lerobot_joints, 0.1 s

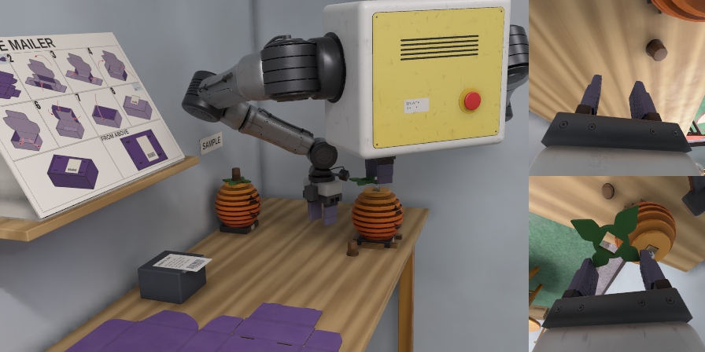R joints 62 35 -86 131 65 -95 9, 332 -100 205, 0 0 -100, 100 -9 0, 66. L joints 81 18 -122 110 68 -62 30, 377 41 97, 0 0 -100, -94 -34 0, 46. Torso joints 432. Base. Camera -1031 609 592, 93 -27 -24, -29 -96 -5
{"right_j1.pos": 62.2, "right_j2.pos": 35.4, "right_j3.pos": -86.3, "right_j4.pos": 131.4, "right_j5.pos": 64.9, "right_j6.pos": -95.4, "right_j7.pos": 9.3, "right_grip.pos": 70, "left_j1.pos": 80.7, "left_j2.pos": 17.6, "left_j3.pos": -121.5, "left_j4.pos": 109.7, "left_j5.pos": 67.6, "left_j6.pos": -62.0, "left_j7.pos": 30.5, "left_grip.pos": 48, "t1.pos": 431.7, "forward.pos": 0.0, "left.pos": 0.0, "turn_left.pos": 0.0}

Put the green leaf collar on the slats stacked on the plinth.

{"right_j1.pos": 64.0, "right_j2.pos": 42.1, "right_j3.pos": -86.5, "right_j4.pos": 125.9, "right_j5.pos": 66.4, "right_j6.pos": -90.1, "right_j7.pos": -9.1, "right_grip.pos": 60, "left_j1.pos": 75.8, "left_j2.pos": 12.1, "left_j3.pos": -121.2, "left_j4.pos": 108.8, "left_j5.pos": 63.3, "left_j6.pos": -63.7, "left_j7.pos": 42.6, "left_grip.pos": 48, "t1.pos": 431.7, "forward.pos": 0.1, "left.pos": 0.0, "turn_left.pos": 0.0}
